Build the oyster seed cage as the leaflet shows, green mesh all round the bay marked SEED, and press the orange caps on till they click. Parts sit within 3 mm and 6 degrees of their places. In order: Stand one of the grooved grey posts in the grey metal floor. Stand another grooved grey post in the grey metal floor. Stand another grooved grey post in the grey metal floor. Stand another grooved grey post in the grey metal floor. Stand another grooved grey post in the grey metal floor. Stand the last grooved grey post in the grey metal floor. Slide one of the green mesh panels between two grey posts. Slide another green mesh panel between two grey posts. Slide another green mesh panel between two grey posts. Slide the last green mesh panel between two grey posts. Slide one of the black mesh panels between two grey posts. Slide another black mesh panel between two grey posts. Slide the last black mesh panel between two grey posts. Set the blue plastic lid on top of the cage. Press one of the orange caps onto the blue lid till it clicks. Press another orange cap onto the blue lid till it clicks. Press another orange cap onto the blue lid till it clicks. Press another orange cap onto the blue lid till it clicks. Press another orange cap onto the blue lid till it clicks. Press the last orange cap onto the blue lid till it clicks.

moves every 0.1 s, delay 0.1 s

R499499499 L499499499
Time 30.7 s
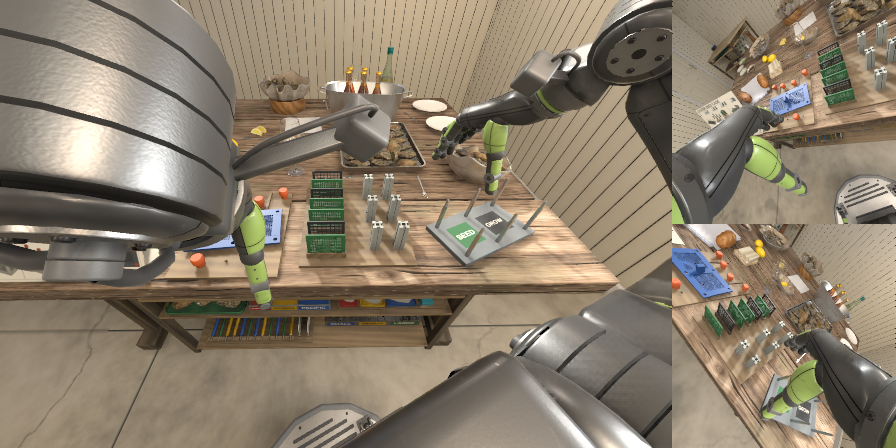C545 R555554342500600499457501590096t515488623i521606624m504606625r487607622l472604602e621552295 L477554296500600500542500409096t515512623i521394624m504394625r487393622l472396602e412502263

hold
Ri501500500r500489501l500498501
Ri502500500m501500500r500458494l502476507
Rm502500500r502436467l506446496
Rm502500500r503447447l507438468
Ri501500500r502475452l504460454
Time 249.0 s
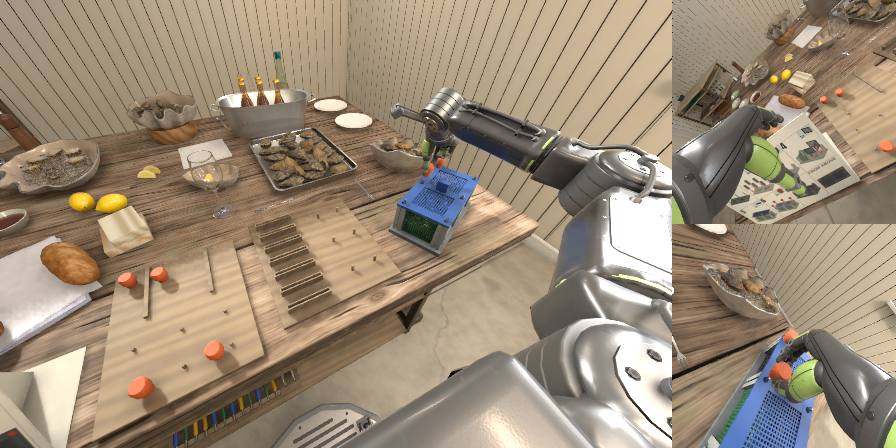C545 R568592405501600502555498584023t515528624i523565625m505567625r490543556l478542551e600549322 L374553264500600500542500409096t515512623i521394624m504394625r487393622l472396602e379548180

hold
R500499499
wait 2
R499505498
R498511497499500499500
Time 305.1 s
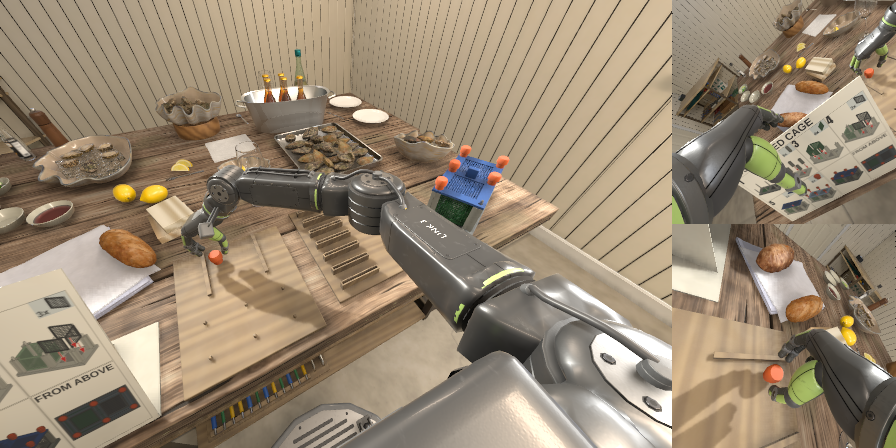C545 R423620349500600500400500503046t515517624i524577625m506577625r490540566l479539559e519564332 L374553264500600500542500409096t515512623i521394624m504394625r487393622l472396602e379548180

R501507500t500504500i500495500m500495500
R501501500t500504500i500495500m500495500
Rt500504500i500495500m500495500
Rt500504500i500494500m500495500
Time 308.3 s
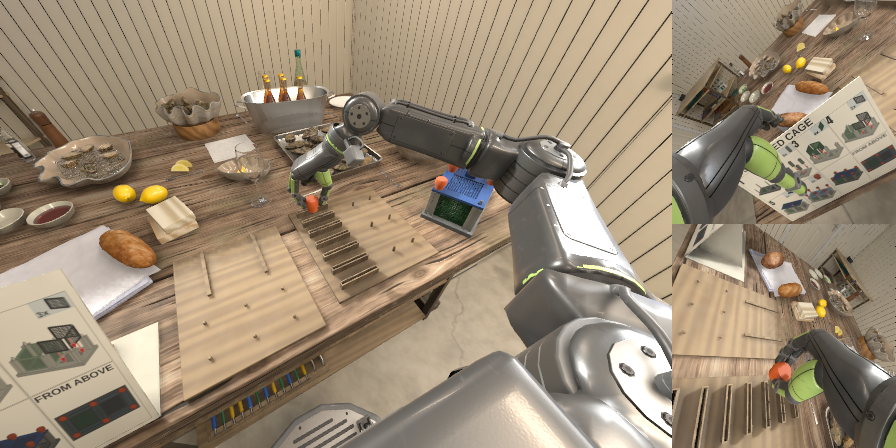C545 R491587361499600500400499503023t515527624i525565625m506566625r490542556l478542551e583550332 L374553264500600500542500409096t515512623i521394624m504394625r487393622l472396602e379548180

R552499508i497483494r499501500e533501480
R553499508e530502479
R552499508e527500480
R552500508
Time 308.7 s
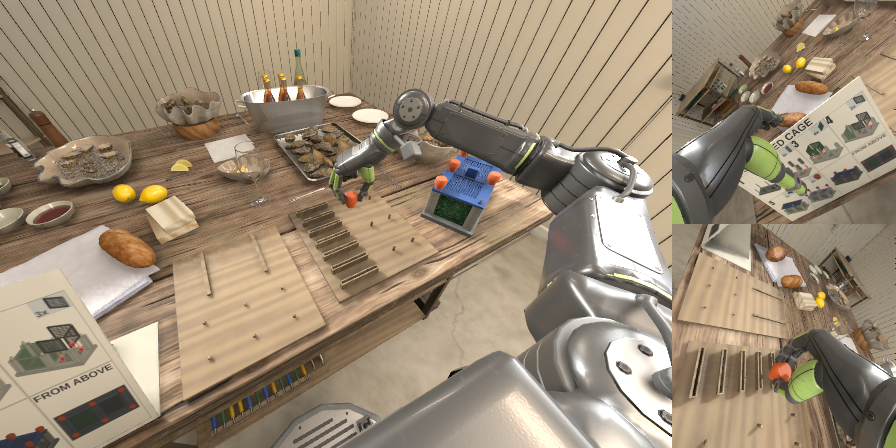C545 R514587365499600500400499503023t515527624i525565625m506566625r490543556l478542551e598551324 L374553264500600500542500409096t515512623i521394624m504394625r487393622l472396602e379548180

R552499509499500500500
R552499509
R551500508
R551500508
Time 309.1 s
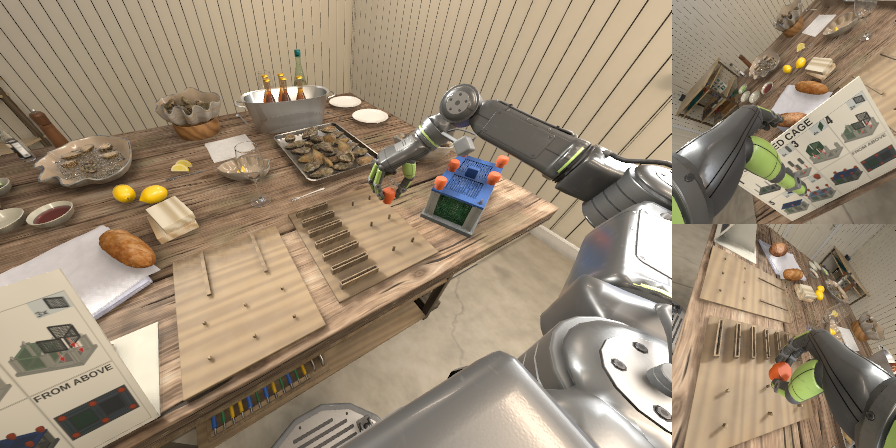C545 R537587369498600500400498503023t515527624i525565625m506566625r490543556l478542551e607551315 L374553264500600500542500409096t515512623i521394624m504394625r487393622l472396602e379548180

R552500508
R552499509
R551499509
R550500508
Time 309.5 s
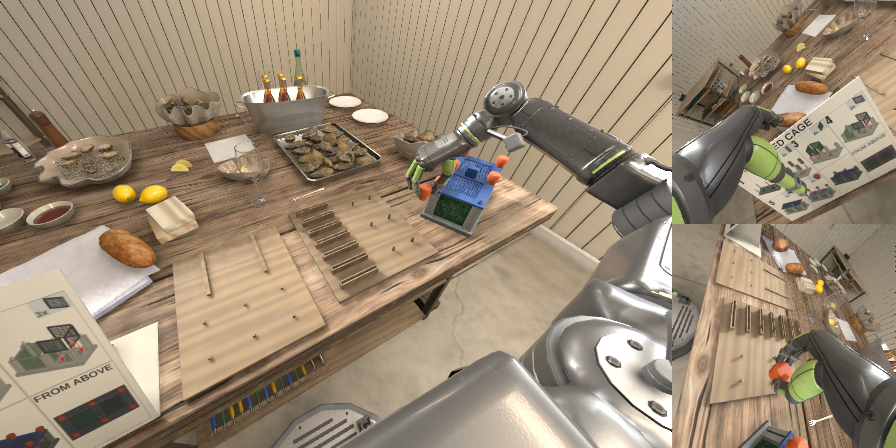C545 R560587373498600500400498503023t515527624i525565625m506566625r490543556l478542551e613551309 L374553264500600500542500409096t515512623i521394624m504394625r487393622l472396602e379548180

R550500508
R550499508
R548500508
R544502507499500500500
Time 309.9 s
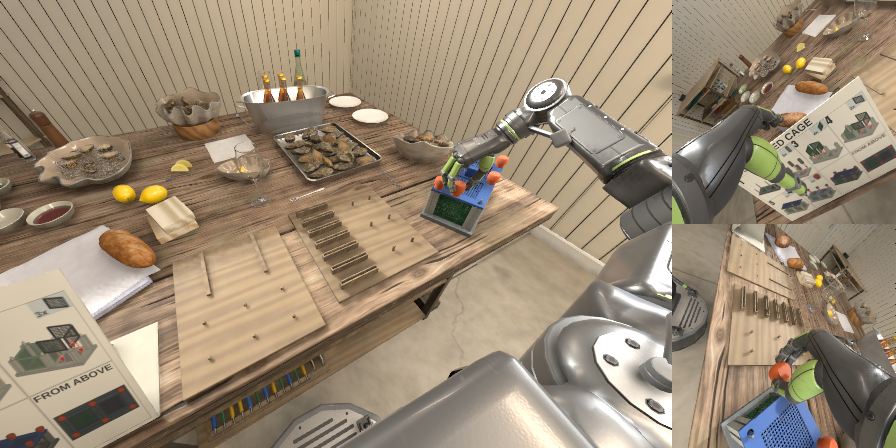C545 R582587376498600500400498503023t515527624i525565625m506566625r490543556l478542551e613551308 L374553264500600500542500409096t515512623i521394624m504394625r487393622l472396602e378548180

R538504506e491497511 Le500500501
R528507505
R517507503
R508505501
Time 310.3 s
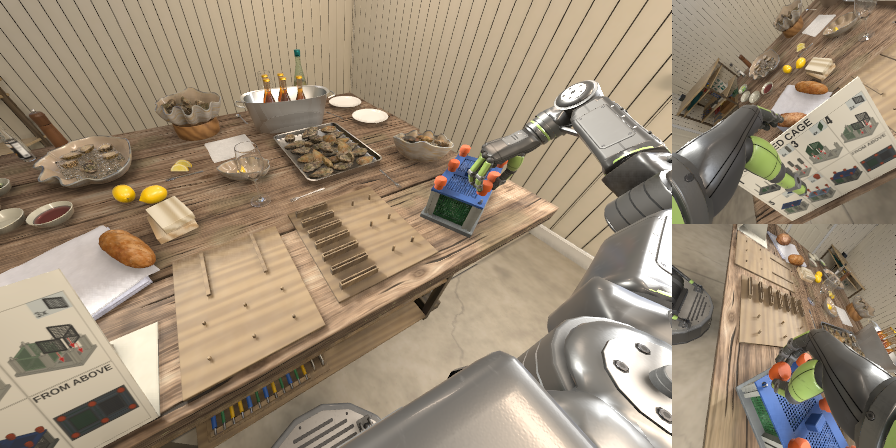C545 R599589379497600500400497503023t515527624i525565625m506566625r490543556l478542551e610550312 L374553264500600500542500409096t515512623i521394624m504394625r487393622l472396602e378549180

R502501500
hold
hold
R499499500t505532488i496483494
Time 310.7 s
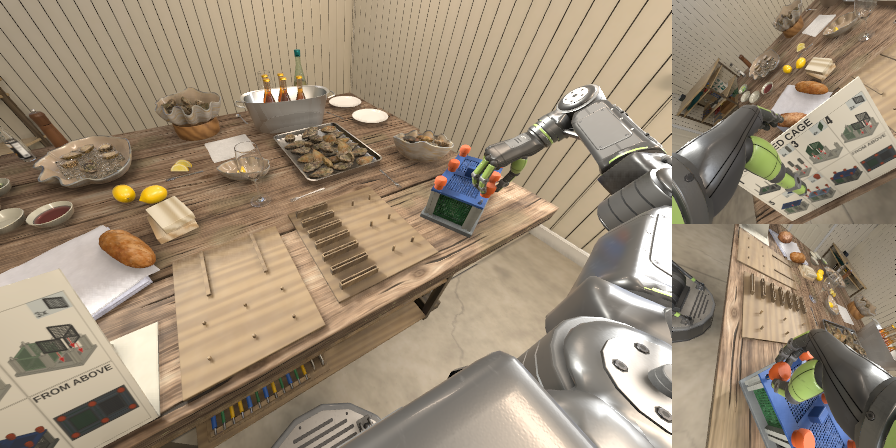C545 R601591380498600500400498503023t515527624i525565625m506566625r490543556l478542551e609551313 L374553264500600500542500409096t515512623i521394624m504394625r487393622l472396602e378549180

hold
R497499500
R497499500
hold
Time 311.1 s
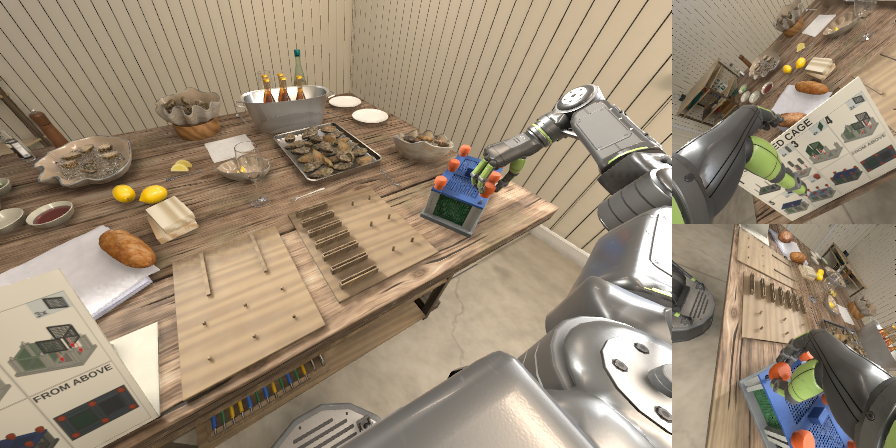C545 R601591380498600500400498503023t516527624i523565625m506565625r490543556l478542551e609551313 L374553264500600500542500409096t515512623i521394624m504394625r487393622l472396602e378548180

hold
R501505500501500499500
R502511500
R502512500
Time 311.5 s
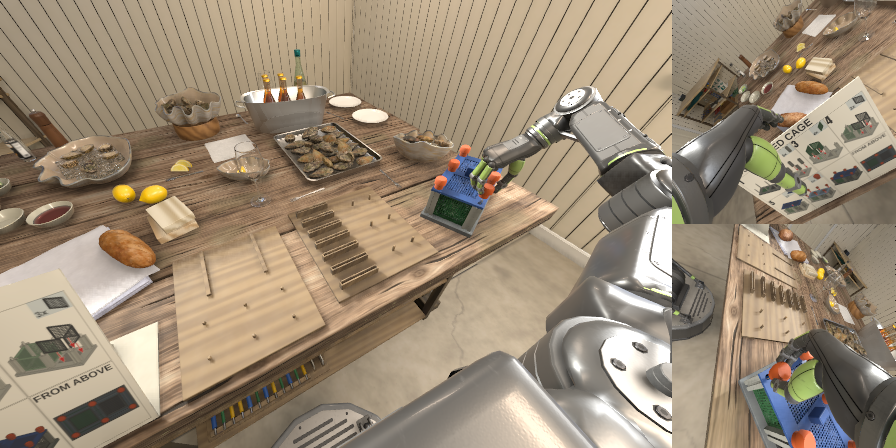C545 R601593380499600501400499503023t517527624i523565625m506565625r490543556l478542551e610551312 L374553264500600500542500409096t515512623i521394624m504394625r487393622l472396602e378549180

R501511500t502532488m500484493
hold
R500501499
hold
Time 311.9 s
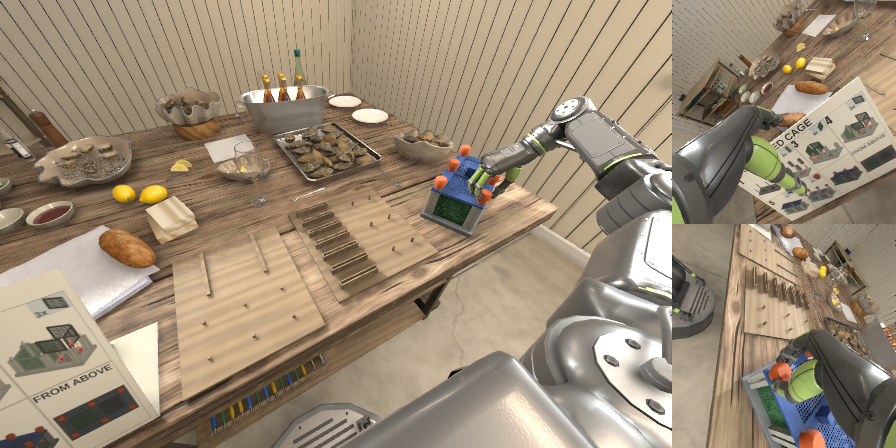C545 R601597380499600501400499503024t516527624i523565625m506565625r490543556l478542551e610552312 L374553264500600500542500409096t515512623i521394624m504394625r487393622l472396602e378548180

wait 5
R500499499
hold
hold
R500505499t503537484i498480492m499481491
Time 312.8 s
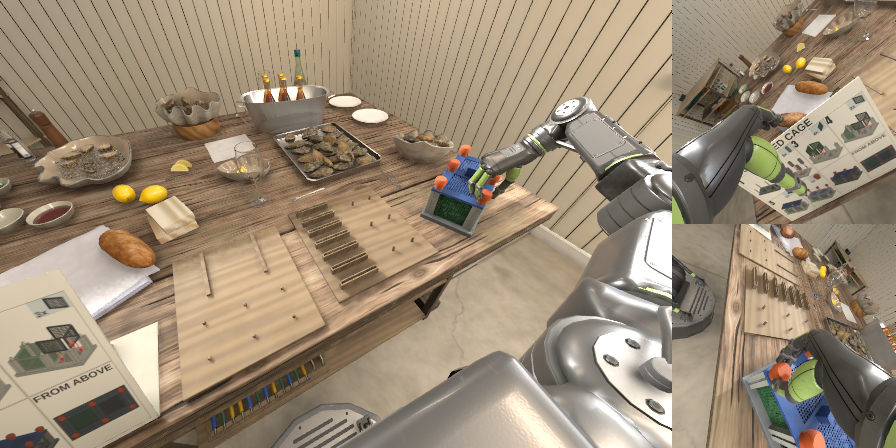C545 R602597380499600501400499503024t516527624i523565625m506566625r490543556l478542551e610552312 L374553264500600500542500409096t515512623i521394624m504394625r487393622l472396602e378548180

R500511499t503539483i498479492
R500513499
R500517499500500499500
R501516499t505540482i496481493
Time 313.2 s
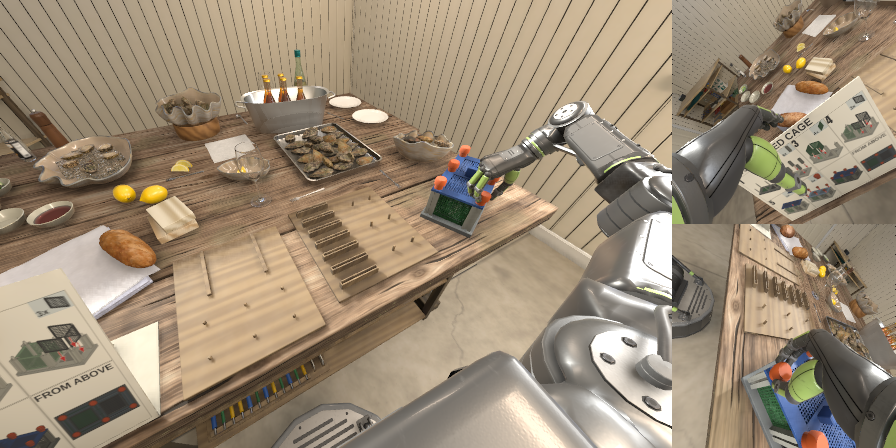C545 R602599380498600502400498503023t514527624i524563625m506565625r490543556l478542551e610553312 L374553264500600500542500409096t515512623i521394624m504394625r487393622l472396602e379549181

R501516500t506540482
hold
hold
R501506500
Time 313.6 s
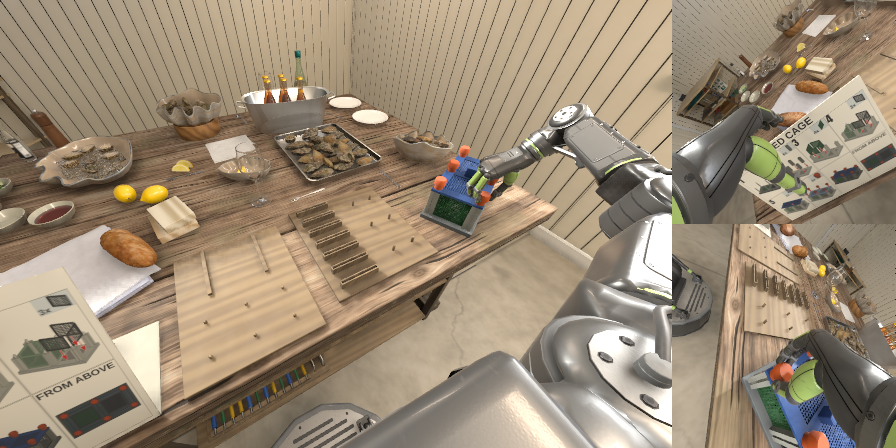C544 R602599381498600503400498504023t513526624i523563625m506565624r490543556l478542551e611553312 L374553264500600500542500409096t515512623i521394624m504394625r487393622l472396602e379549181

R501498501t504531488i498486495m500486494
R501497501t501511497i499495498m500495498
R501496500t499499500i500500499m500500499
R500495499t499496500i500502500m500502500
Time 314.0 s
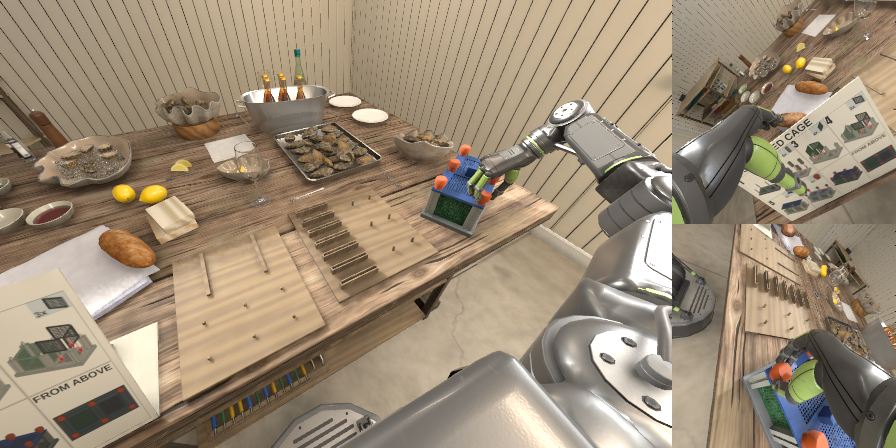C545 R602598380499600501400499503024t514526624i524565625m506566625r490543556l478542551e610553311 L374553264500600500542500409096t515512623i521394624m504394625r487393622l472396602e378548180

R499493499t499494500i500503500m500503500
R500487500t500494500i500507500m500506500r500498503l500500503
R500481500t501495500i500508500m501508500r500497504l500499503
R498472498500501500500t501498500m501505500r500498507l501497504
